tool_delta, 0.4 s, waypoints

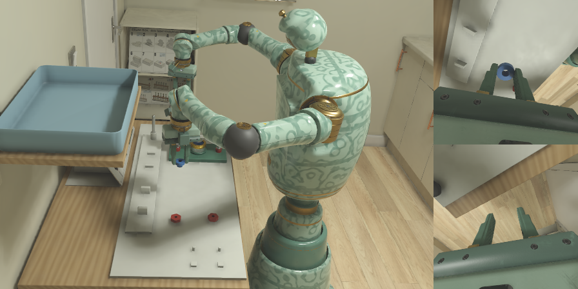R -95 823 1873, 1 100 1, -98 0 21, 42. L -64 806 1295, -1 100 -1, 95 1 30, 30. Base. Camera 964, 3 50 87, 100 -7 0

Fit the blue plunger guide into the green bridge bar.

R500500500 L632570451499501500491 B500500500
